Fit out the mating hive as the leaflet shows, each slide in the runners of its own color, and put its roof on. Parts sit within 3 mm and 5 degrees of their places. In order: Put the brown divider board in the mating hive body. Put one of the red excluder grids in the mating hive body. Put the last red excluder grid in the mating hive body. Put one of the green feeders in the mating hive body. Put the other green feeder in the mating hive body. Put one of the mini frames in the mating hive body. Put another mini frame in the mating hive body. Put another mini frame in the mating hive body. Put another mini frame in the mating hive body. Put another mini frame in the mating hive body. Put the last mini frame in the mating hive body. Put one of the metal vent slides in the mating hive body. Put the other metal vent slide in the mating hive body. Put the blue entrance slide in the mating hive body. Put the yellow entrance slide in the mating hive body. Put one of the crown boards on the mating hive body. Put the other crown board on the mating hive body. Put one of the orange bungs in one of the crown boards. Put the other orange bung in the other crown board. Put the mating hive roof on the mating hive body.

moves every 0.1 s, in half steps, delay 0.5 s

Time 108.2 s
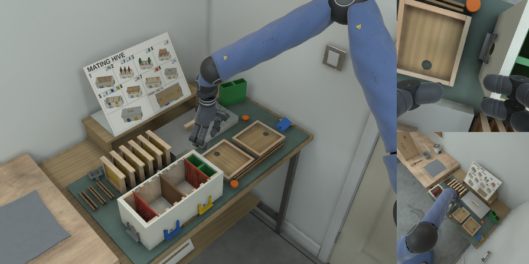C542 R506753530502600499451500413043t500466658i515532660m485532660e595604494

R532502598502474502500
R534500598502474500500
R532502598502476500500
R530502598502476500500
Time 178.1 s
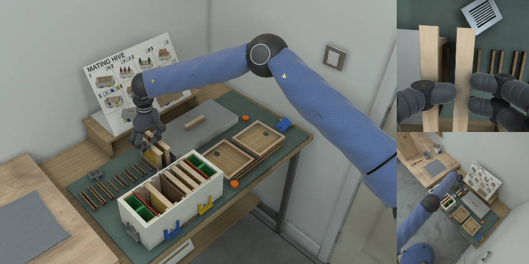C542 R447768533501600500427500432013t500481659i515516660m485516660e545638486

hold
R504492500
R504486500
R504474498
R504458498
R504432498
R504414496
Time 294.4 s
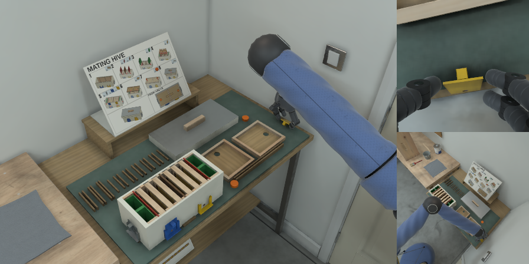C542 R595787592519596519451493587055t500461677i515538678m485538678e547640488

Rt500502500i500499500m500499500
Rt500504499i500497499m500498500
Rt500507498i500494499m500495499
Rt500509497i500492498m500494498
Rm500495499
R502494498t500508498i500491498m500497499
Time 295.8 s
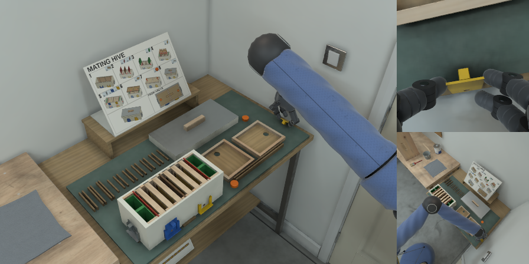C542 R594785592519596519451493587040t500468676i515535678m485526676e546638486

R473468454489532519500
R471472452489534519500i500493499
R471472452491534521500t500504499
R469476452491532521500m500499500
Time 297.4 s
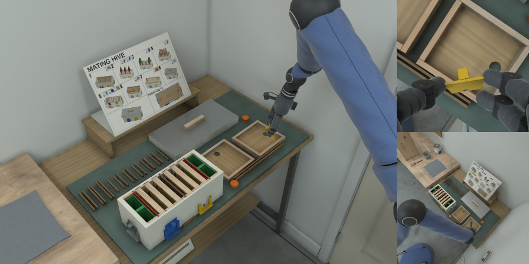C542 R569767555474597506533503594042t500467677i515534679m485529677e571599477

R469506446511532519500
R467512446511532519500
R467518446511532517500t500504499i500493499e474514500
R469522450513532517500t500503499i500494499m500501500e464524500
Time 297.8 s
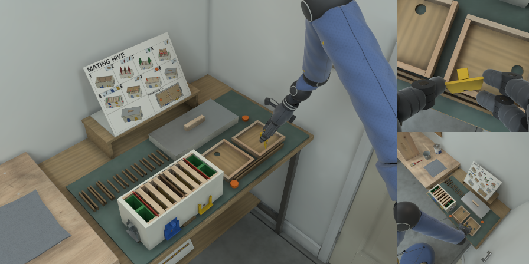C542 R562767544463591517554506584042t500467676i515534678m485529677e575593473

R469526452513530515500t500502500m500502500
R478520463509522511500i500495499
R491508483m500502500
R502500494502502502500i500495499
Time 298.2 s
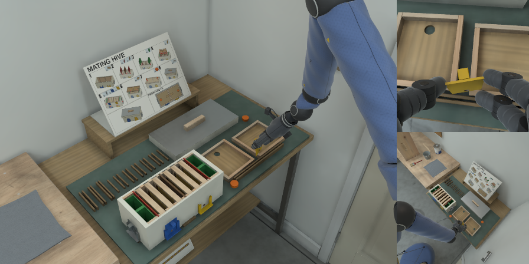C542 R554769533457584534572510569041t500468677i515534678m485527677e574592471

hold
hold
Ri500494499
R504496498
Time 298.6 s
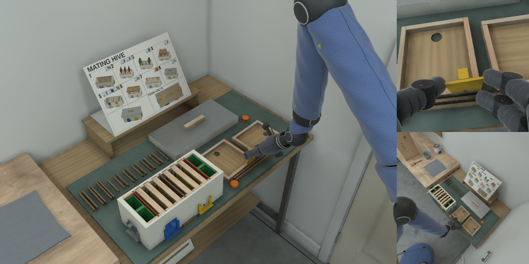C542 R549774525457577548583512555042t500467677i515534678m485529677e568596471

R508494494
R511492491i500495499
R511492489498502500500
R511494487
R509498491
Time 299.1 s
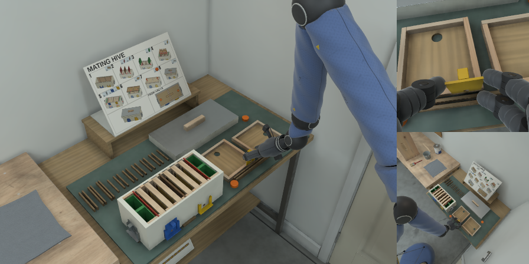C542 R549774525457576548583512555043t500467677i515534678m485530677e568596471

R506504496
R504510498
R502512500
R502514500
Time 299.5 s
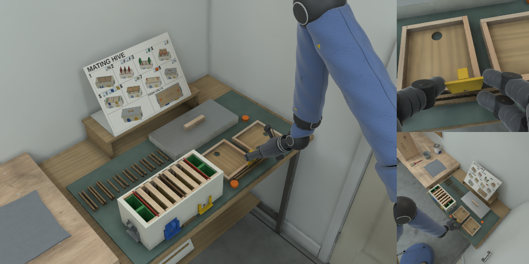C542 R551773523457577548583513554043t500467677i515534678m485530677e569595470

R502516500
R502512500
R504508500
R504504498
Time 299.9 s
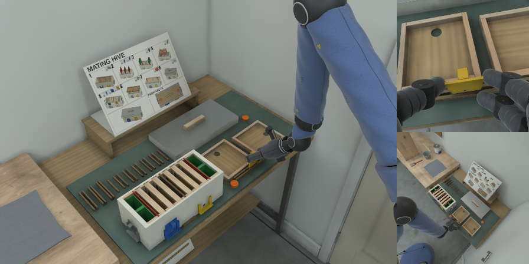C542 R551775522458577548583513554043t500467677i515534678m485530677e568596472

hold
hold
hold
hold
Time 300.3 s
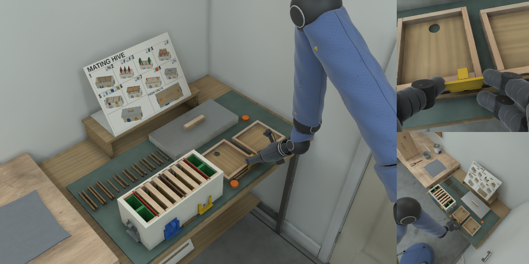C542 R551778522457577548583513554043t500467677i515534678m485530677e568599475

hold
R504496498
hold
hold
hold
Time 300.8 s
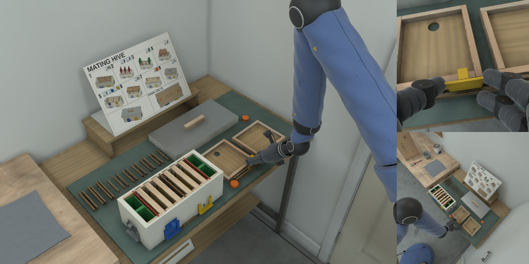C542 R551779522458577548583513554043t500467677i515534678m485530677e568600475

Rt500502499i500498499
Rt500499500i500499500
Rt500498500i500501500m500502500
Rt500497500i500503500m500503500
Rt500496500i500504500m500505500
Rt500495500i500505500m500506500
Ri500502500
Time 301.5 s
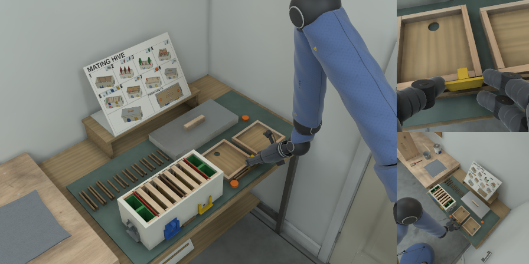C542 R552779522458577548583513554043t500467677i515534678m485530677e568600475

Rt500498500
R502494500i500499500
R502488500m500501501
R504478500
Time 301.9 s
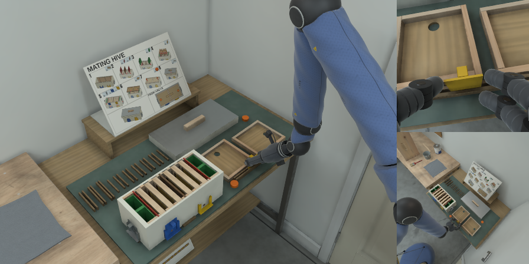C542 R552779522458577548583513554052t500462677i515538678m485534677e568600475

R504470498
R502470498
R502476500
R502486500
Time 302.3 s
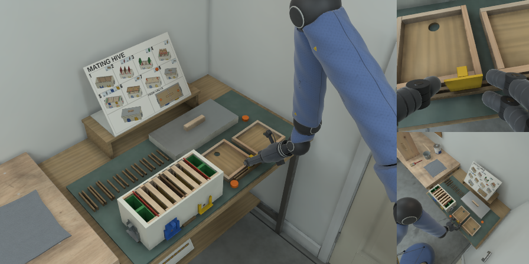C542 R551778522458577548583513554055t500460677i515538678m485537678e568599474

hold
hold
hold
R500484502490494495500t500509500i500491500m500491500
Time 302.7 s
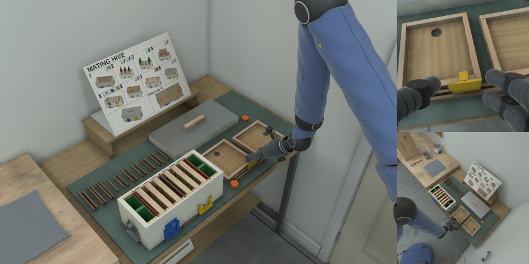C542 R552773522458577548583512554056t500460677i515538678m485538678e569594470

R498472506481486489500t500513500i500487500m500487500e512472475
R499470508475480486500t500513500i500487500m500487500e513472477
R499476508473478486500t500513500i500487500m500487500e511482487
R497484510473478484500t500504499i500497499m500497499
R495488510475478482500t500504499i500496499m500496499
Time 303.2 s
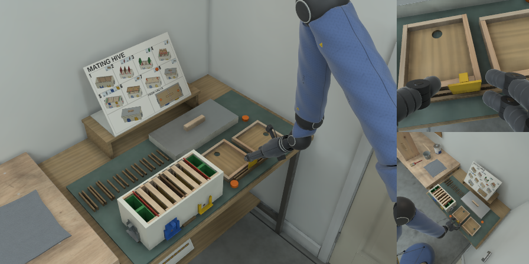C542 R551772522458578547583513554055t500460677i515538678m485538678e570592468

R495490510475478480500t500503499i500497499m500497499
R495490508475478480500t500506498i500495499m500495499
R495492508477478479500t500501500i500500501m500500501
R495496508477478479500t500503500i500498500m500498500
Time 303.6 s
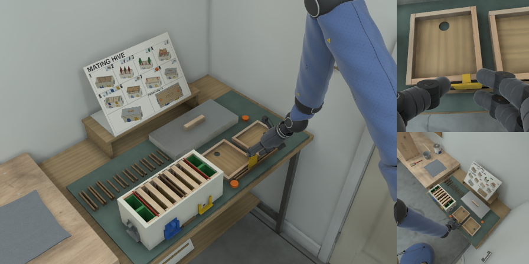C542 R551768523461588527576514563024t500476677i515523679m485523679e573587464

R495498508479478477500t500497501i500501500m500501500
R493502508478478475500t500502499i500498499m500498499
R492504506480478475500t500499500i500499500m500500501
R493506508480480475500t500500501i500500501m500500501
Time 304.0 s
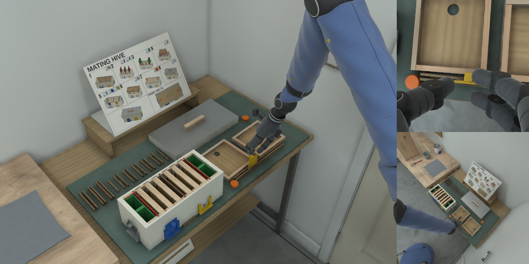C542 R549766525472596504567516572016t500481675i515519677m485519677e571588463

R492508506482480475500t500499501
R492510506484478475500
R492514506484478473500
R492514506484478473500
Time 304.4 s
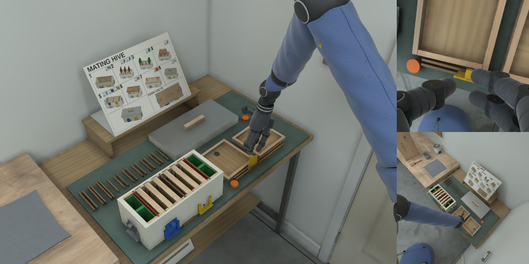C542 R548767526490599486557517580016t500481676i515519677m485519677e564594465

R494514504489482477500
R494510502491484481500
R498506500493488486500
R500502500498494492500
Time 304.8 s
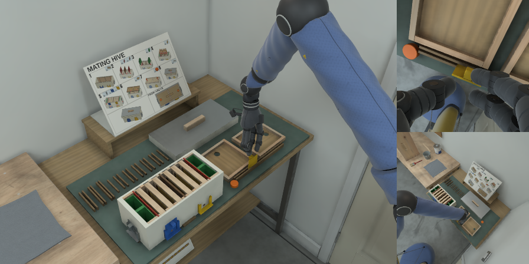C542 R546769527512596474548517586017t500480677i515519678m485519678e554604467

R502500500500498496500
hold
hold
hold
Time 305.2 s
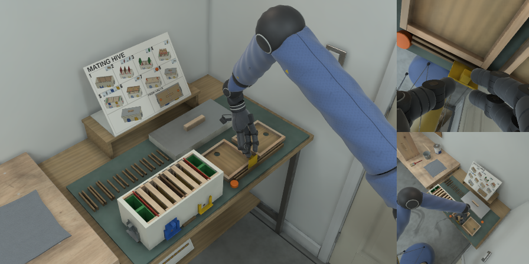C542 R545772528532590469539518590017t500480677i515519678m485519678e545613467

R502502502502500504500
R500506502504500506500
R500508502504500506500
R500510500
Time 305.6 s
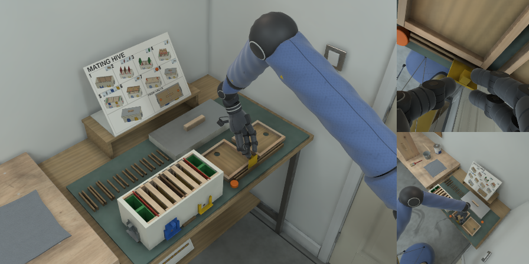C542 R545773529535589469538517591017t500480677i515519678m485519678e544614467

R502510500
R502512500
R504510500
R504508498
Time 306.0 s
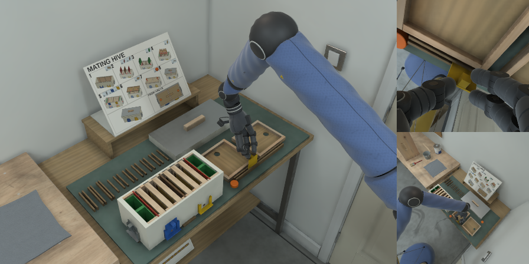C542 R545774529532590471537516591017t500480677i515519678m485519678e544614467

R506506494
R508504494
R508502494
R506502496
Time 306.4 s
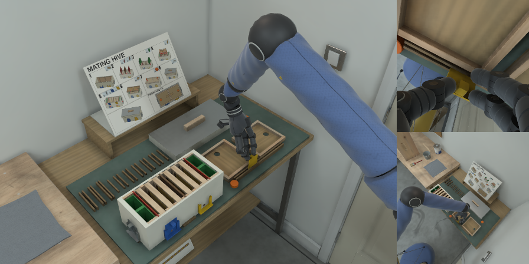C542 R545778529532590471537516591017t500480677i515519678m485519678e544616468

R506500496
Rt500498501
hold
Rt500497502
